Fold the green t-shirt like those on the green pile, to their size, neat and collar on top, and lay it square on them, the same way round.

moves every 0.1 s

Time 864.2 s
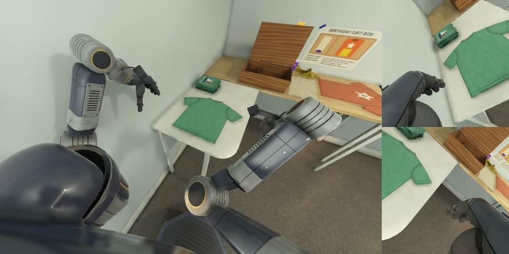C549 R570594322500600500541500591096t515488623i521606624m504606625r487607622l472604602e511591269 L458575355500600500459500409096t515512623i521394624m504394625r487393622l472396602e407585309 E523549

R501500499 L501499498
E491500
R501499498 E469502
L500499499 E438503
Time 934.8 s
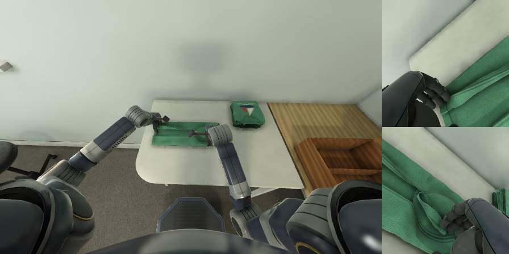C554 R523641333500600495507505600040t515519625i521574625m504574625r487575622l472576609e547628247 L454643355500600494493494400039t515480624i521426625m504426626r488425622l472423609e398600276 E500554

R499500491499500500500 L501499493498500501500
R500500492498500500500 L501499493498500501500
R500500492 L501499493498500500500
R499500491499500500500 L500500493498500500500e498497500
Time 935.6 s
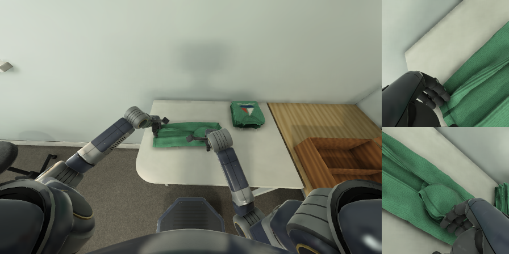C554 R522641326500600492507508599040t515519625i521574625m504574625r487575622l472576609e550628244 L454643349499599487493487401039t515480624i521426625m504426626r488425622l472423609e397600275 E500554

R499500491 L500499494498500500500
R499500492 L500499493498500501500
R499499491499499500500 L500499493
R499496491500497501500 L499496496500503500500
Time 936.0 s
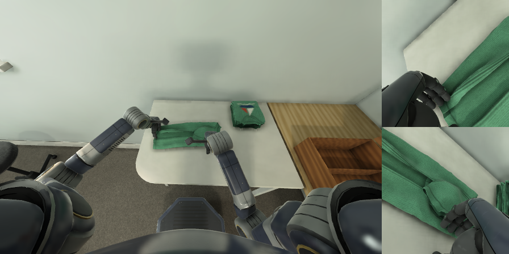C554 R522641323500600490507510599040t515519625i521574625m504574625r487575622l472576609e551628242 L454643347499599485493485401039t515480624i521426625m504426626r488425622l472423609e397600274 E500554

R499493492502494501500 L497493498501506499500
R498490491503492500500 L495490498503508499500
R497488489504491500500 L494488498504509500500
R497488488504490500500 L493488498503510500500
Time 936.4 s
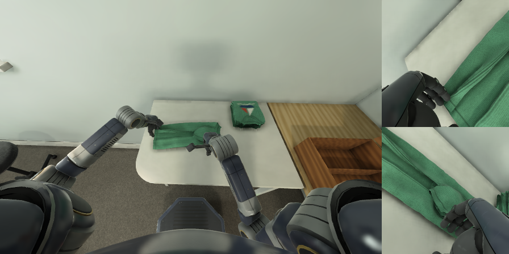C554 R520637318500600495493505600040t515519625i521574625m504574625r487575622l472576609e553628239 L451639347498599490480489403039t515480624i521426625m504426626r488425622l472423609e394598271 E500554

R498489488504490500500 L494489498503510499500
R498490490503491501500 L494490499503509499500e491492494
R498491492503493501500 L496492499502507500500
R499495495 L498495499501504500500
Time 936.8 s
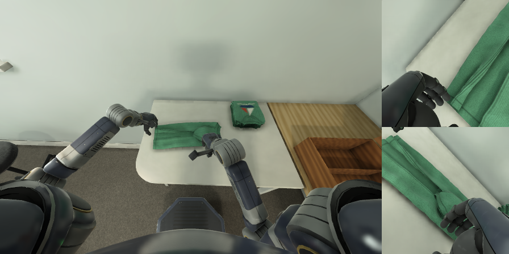C554 R519633315500600500481499598040t515519625i521574625m504574625r487575622l472576609e556628236 L449635347497600493468493406039t515480624i521426625m504426626r488425622l472423609e390595268 E500554

R500498498500499500500
hold
hold
R501500499500497500500 L502500501499497500500t500499500m500501500r500502500l500502500
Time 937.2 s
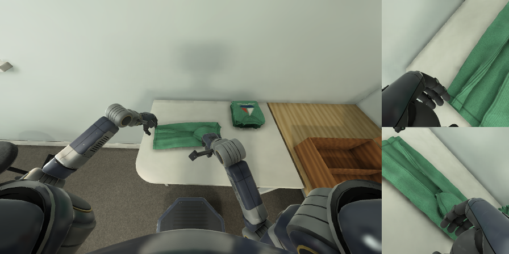C554 R519632315500600500480500598040t515519625i521574625m504574625r487575622l472576609e556628236 L449635347498600493468493406039t515480624i521426625m504426626r488425622l472423609e390595268 E500554

R500500500500493500500 L504500504498495500500t501494499i500502499m500502499r500505500l500504500
R499500501500491500500 L505500506497494501500t500496500i500503500m500504500r500503500
R499500501500490500500 L505501507497493501500t500497500i500501500m500501500r500505500l500505500
R499499500501489500500 L506501507497492500500t500493499i500503500m500502500
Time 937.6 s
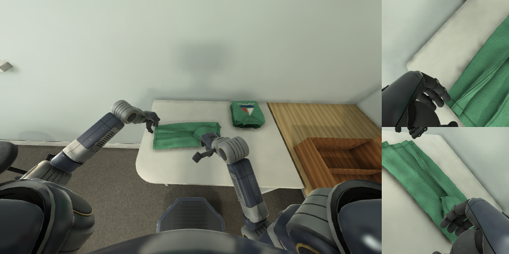C554 R518633315500600500466500594040t515519625i521574625m504574625r487575622l472576609e555628236 L451635350498599488478488403032t515476624i521428625m504429625r488430622l472428609e392595273 E500554

R499499500501488500500t500501500i500499500m500499500r500499500 L506501507496492500500t500497500i500504500m500505500r500505500l500505500
R499499501500487500500 L506501508496491501500t500497500
R498499501500486500500 L506501509496491501500t500499501i500504500m500505500r500505500l500504500
R498499501500485500500 L506501509496491501500t500498501i500504501m500505500r500503500
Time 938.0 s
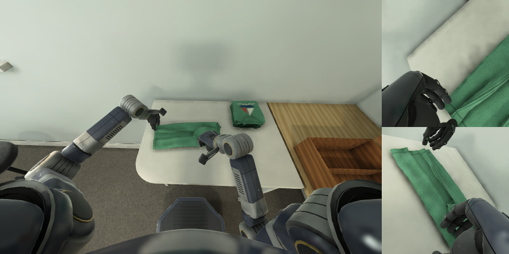C554 R518632316500600501450500586038t515520625i521573625m504573625r487574622l472576609e553628238 L453636353499598482489482402024t515472624i521432625m504434625r488434622l472433609e396594281 E500554

R499500501500485500500l500499500 L506500508496491501500t500497500i500504500m500505500r500504500l500504500
R498499501500485501500 L506500507496492500500t500495500i500505500m500504500r500503500
R498499501500485500500 L505501506497493500500t500497499i500503499m500501499r500505500l500505500
R498499501500485500500 L504501505498494501500t500492498i500505499m500502499r500503500
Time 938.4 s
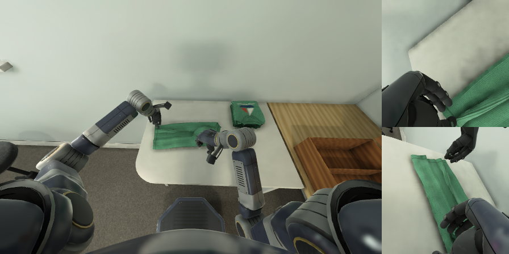C554 R516632317500600501429500570038t515520625i521573625m504573625r487574622l472576609e551628242 L456636357501597476503476403014t515468624i521438625m504438625r488440622l472438609e400593287 E500554

R498500501500486500500 L504501504498495501500t500499500i500502500m500501500
R498500501500486500500 L502503502t500495499i500502500m500502500
R499499501500486500500 L501506500t501491497i500504498m500503499e501499501
R499499501500487500500 L500509499t500501500i500499500m500499500
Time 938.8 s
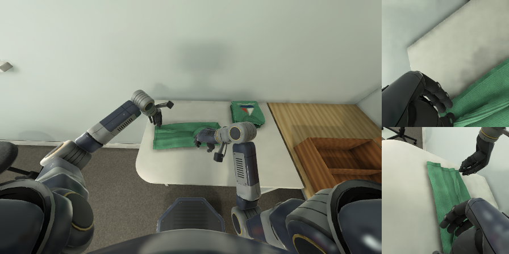C554 R516632318500600500417500555038t515520625i521573625m504573625r487574622l472576609e548628247 L456638357502597474507474404006t516462623i521441624m504440625r488441622l472439609e402592289 E500554

R498500501500488500500t500502500i500499500r500499500 L500510499500500500500t500497500i500502500m500501500
R498500501500488500500t500501500m500499500 L500511499t500494498i500504499m500502499
R499499500500489500500 L501510499t501488496i500507498m500504499
R499499500500491500500e492499510 L501509499t500504502i500498501m500499501r500503500l500502500
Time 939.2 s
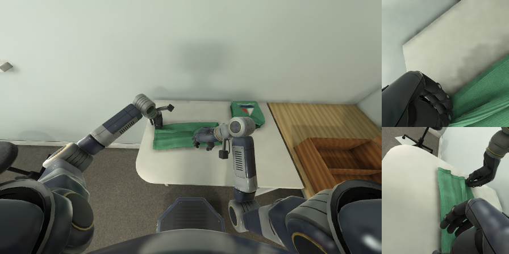C554 R515632319500600500407500537036t515521625i521572625m504573625r487573622l472576609e546627251 L457644358502597474506474404000t516455621i521444623m504443624r488441622l472439609e403594288 E500554

R499499500500493500500 L500507499t500502501i500499501m500499501r500504500l500503500
R500499499500496500500 L500504499t499509503i500498501m500499501r499500500l501499500
R501499500 Li500499501r500498500
Li500498501m500499501
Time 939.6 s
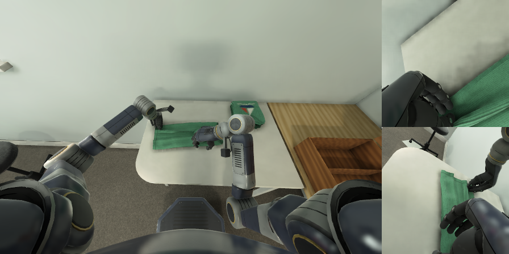C554 R514632319500600500405500532036t515521625i521572625m504572625r487573622l472576609e544627254 L456645358502597475507474404005t515464624i521443625m504443624r487442622l473439609e403595288 E500554

Li500498501
R500500499 Li500497501m500498501
hold
Lm500498501
Lt500502500i500495501m500496501r500498500l500498500
L500501497504500500500t500503500i500493501m499494501r500497500l500497500
L500501495509500501500t500502500m499495501r500498500l500499500
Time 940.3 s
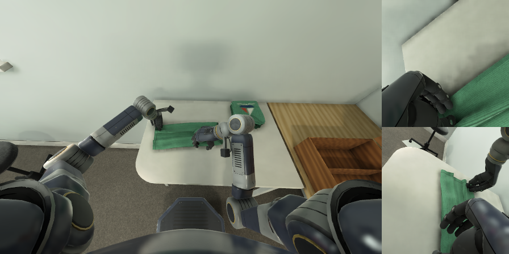C554 R514632319500600500405500533036t515521625i521572625m504572625r487573622l472576609e544627254 L456645358502597477506477403010t515466624i521442625m504441625r488440621l473437609e403596286 E500554

L501501493509500501500t500505500i500489501m499491501r500495500l500496500
L501501494506500500500t501502500i500491501m500493501r500498500l500498500
L501501495504500500500t501506500i500488501m500489501r500494500l500494500e497502493
L501501495503500501500t500503500i501491501m501493501r500497500l500497500
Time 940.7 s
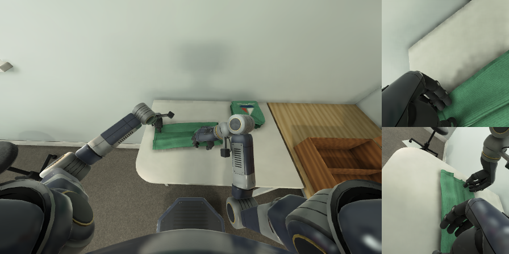C554 R514632319500600500405500533036t515521625i521572625m504572625r487573622l472576609e544627254 L457645356501599488507488401021t515470624i521434625m504433625r488436622l473434609e401599282 E500554

L501501495502500500500t500507500i501488500m501489500r500493500l500493500
L501502495502500500500t500503500i501492500m501494500r500497500l500497500
L501502495t500507500i500489500m500491500r500493500l500493500
L500501495501500500500r500496500l500496500
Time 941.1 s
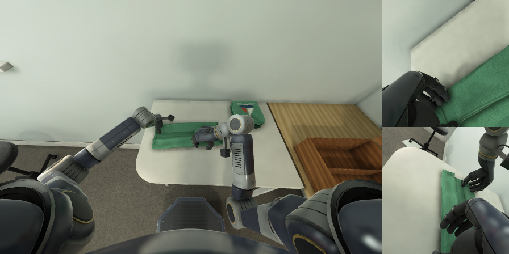C554 R514632319500600500405500533036t515521625i521572625m504572625r487573622l472576609e544627254 L457645354501600491507491401036t515475624i521425625m504425625r488430622l473428609e400600279 E500554

L501501495t500507500i500490499m500491500r500493500l500493500
L501502495500500500500m500494500r500496500l500496500
L500502496501500501500t500506500i500492499m500493500r500494500l500494500
L500501496i500494500
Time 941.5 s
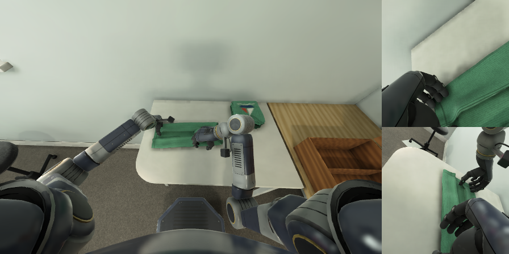C554 R514632319500600500405500533036t515521625i521572625m504572625r487573622l472576609e544627254 L457645353500600493507493400050t515482624i521416624m504417625r488423622l473421609e400601277 E500554

L501501496i499496501m499497501
Lt500501500m499497501r500501500l500501500
L499499499500502500500i500506501m500503501r500501500l500501500
L496495501500507500500t500499500m500505500r500502500l500502500
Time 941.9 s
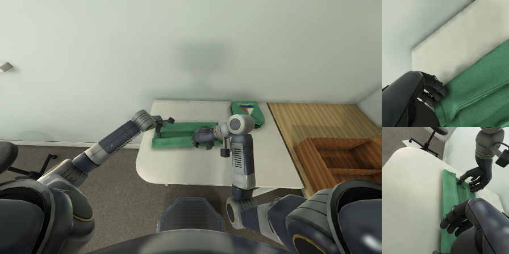C554 R514632319500600500405500533036t515521625i521572625m504572625r487573622l472576609e544627254 L457645352500600494505494400056t515485624i521414625m504415625r488421622l473419609e399601276 E500554

L494492502501511500500
L493489502502513499500t500498500i500505500m500505500r500502500l500502500
L493487502502514499500i500505500m500505500e486487496
L493486503502515500500t500497500i500502500m500501500r500503500l500502500e486485498
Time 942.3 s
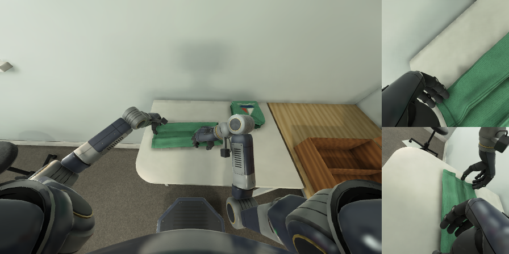C554 R514632319500600500405500533036t515521625i521572625m504572625r487573622l472576609e545627253 L454641353500600496489496401048t515484624i521421626m504420625r488423622l473421609e394597274 E500554

L493487503502515500500t500501500i500501500m500501500r500501500l500500499e488486497
L493488503502514499500t500498500i500502500m500501500r500505500l500505500e489487496
L494489503502512499500t500500501i500501500m500501500r500501500l500501500
L495490502502511500500t500497500i500502500
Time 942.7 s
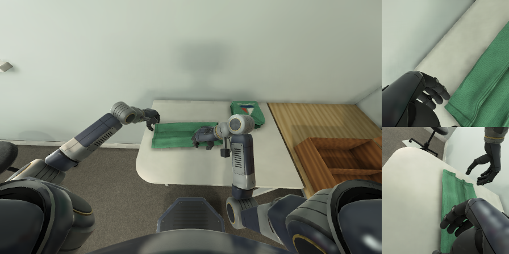C554 R514632319500600500405500533036t515521625i521572625m504572625r487573622l472576609e545627253 L451636355500600499467499406045t515483624i521423626m504423625r488426622l473424609e389591273 E500554

L497494501501507500500t501491498i500505499m500503499
L499497500t500499500i500501500m500501500
Li500501500m500502500
hold
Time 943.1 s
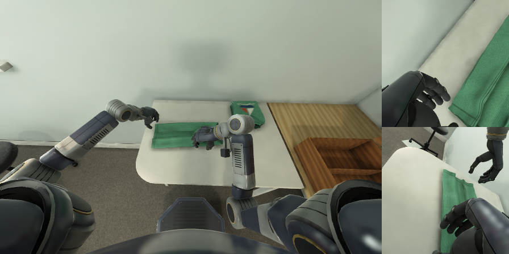C554 R514632319500600500405500533036t515521625i521572625m504572625r487573622l472576609e545627253 L449634356500600500459500409040t515480624i521426625m504424625r488425622l473423609e388589272 E500554

Rl500499500 Lt500501500
R496499500500499500500 L501499499500502500500m500501500
R490499501500498500500 L501499500501506500500m500501500
R486499502500497500500 L501499500501508500500
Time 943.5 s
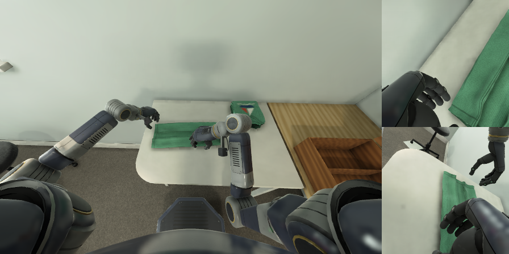C554 R512632319500600500405500531036t515521625i521572625m504572625r487573622l472575609e544627255 L450634356500600501455501410039t515481624i521426625m504426625r488425622l473423609e388589273 E500554

R483498502500497500500 L501499500500509500500t500499500m500501500r500501500l500501500
R480497502500497500500 L501498500500510500500
R479498503500497500500 L502498500500512499500i500501500
R478498503500496501500 L502498500500513499500
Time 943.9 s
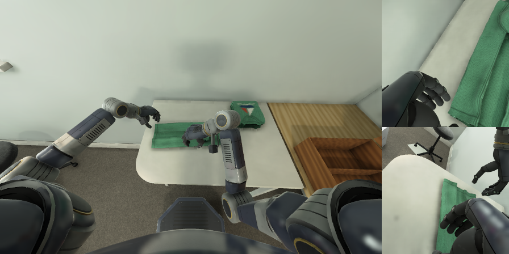C554 R502631321501600500403501526036t515521625i521572625m504572625r487573622l472575609e541626258 L450634357501600500440501420038t515480624i521427625m504426625r488426622l473424609e387587273 E500554

R476499503500496501500 L501499500501513500500e499493506
R474499503501496500500 L501499501501513500500
R474499503501495500500 L501499501500514500500m500501500
R474500504500495500500 L502500500500515500500
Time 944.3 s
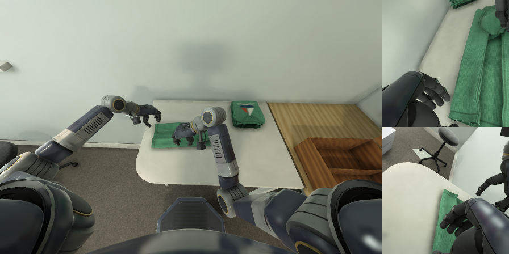C554 R490631323501600500402501519036t515521625i521572625m504572625r487573622l472575609e538624262 L450633357501600501424501435038t515480624i521427625m504427625r488426622l473424609e388585276 E500554

R473501505500496501500 L502500500500515499500t500499500r500501500l500501500
R473502504500496501500 L502501500500515499500
R473503503501495500500t500501500i500499500m500499500r500499500 L502502501501515500500i500501500
R473503503501495500500 L502502501501515500500
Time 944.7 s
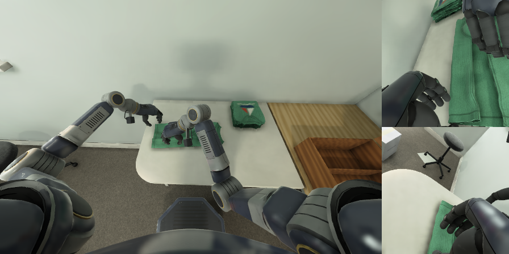C554 R478632326501600500401501511035t515521625i521572625m504572625r487573622l472575609e533621267 L451634358502600501411502454036t515479624i521427625m504427625r488427622l472425609e390586279 E500554

R473504504500496501500 L501502501500514500500
R474505504500496501500 L501503500500514500500
R475505503500496500500 L502503501501514500500t500499500m500501500l500501500
R477505503501496500500 L502504500501513500500e507497512
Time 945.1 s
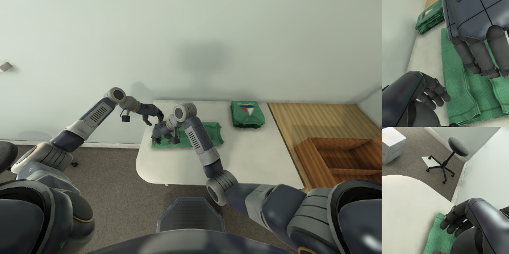C554 R467635327501600500400501506034t515522625i521571625m504572625r487572622l472575609e528618271 L451636359503600501404503472036t515479624i521428625m504428625r488427622l472425609e393586284 E500554

R478505503501496501500 L501503500500512500500r500501500e507496512
R480505502500496501500 L501503500500511500500
R482505502500497500500l500499500 L502503500500510500500i500501500
R484504502501497500500 L502503500500509500500
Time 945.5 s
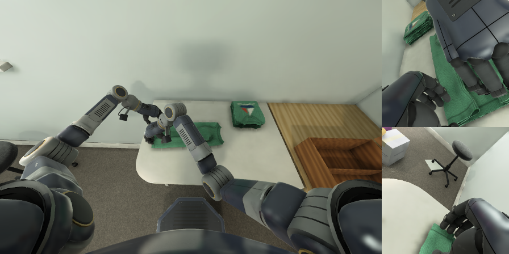C554 R458637329501600500400501500034t515522625i521571625m504572625r487572622l472575609e524614274 L451638359503600500401503490035t515478624i521428625m504428625r488428622l472426609e396585288 E500554

R486503501 L501502500500508500500
R491502500500499501500 L501500499500505500500
R497500500
L501499499
L501500499500500500500
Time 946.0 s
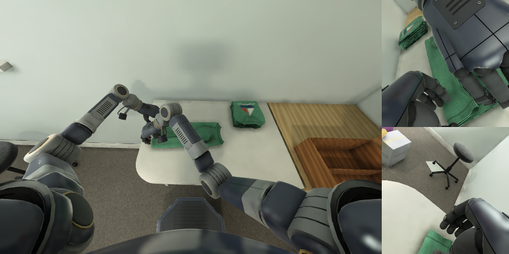C554 R453638330500600500400500498034t515522625i521571625m504572625r487572622l472574609e522613276 L452638359504600500400504498034t515478624i521429625m504428625r488428622l472426609e398585290 E500554

hold
L501499499
hold
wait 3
R501502499 L501501499
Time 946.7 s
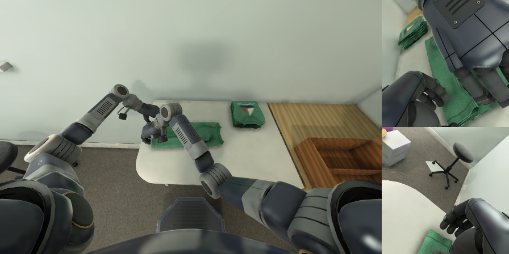C554 R453639330500600500400500498034t515522625i521571625m504572625r487572622l472574609e522613276 L452638359504600500400504498034t515478624i521429625m504428625r488428622l472426609e398585290 E500554

R501504499 L501504499
R501506499500500501500 L501506499
R500507499 L501507499
R500508499 L501508499
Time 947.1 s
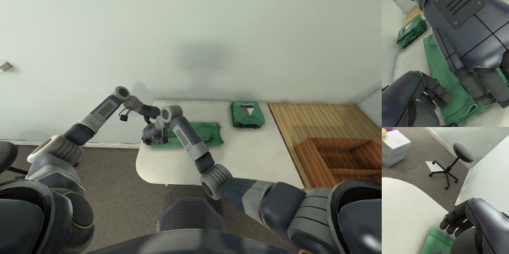C554 R453641330499600500400499498034t515522625i521571625m504572625r487572622l472574609e523613275 L452641359504600500400504498034t515478624i521429625m504428625r488428622l472426609e399586290 E500554

R500508499500500501500 L501508499
R501508499 L501508499e501500501
R501508499500500501500 L502507499
R501507499 L501506499
